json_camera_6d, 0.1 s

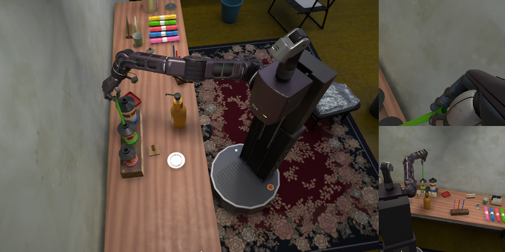R -319 -119 1156, 1 52 85, -87 43 -25, 5, tips 12 28 105, 20 43 106, 5 49 106, -8 35 53, -18 34 48. Base. Camera 2160, -1 -52 -85
{"arm": {"position": [-0.319, -0.119, 1.156], "rotation": [0.495, 0.739, -0.457, -0.869, 0.426, -0.253], "gripper": 0.005, "thumb": [0.012, 0.028, 0.105], "index": [0.020, 0.043, 0.106], "middle": [0.005, 0.049, 0.106], "ring": [-0.008, 0.035, 0.053], "little": [-0.018, 0.034, 0.048]}, "base": [0.000, 0.000, 0.000]}

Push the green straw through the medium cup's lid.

{"arm": {"position": [-0.318, -0.117, 1.161], "rotation": [0.495, 0.739, -0.457, -0.869, 0.425, -0.252], "gripper": 0.000, "thumb": [0.013, 0.033, 0.104], "index": [0.020, 0.044, 0.106], "middle": [0.005, 0.047, 0.105], "ring": [-0.008, 0.034, 0.052], "little": [-0.017, 0.034, 0.047]}, "base": [0.000, 0.000, 0.000]}
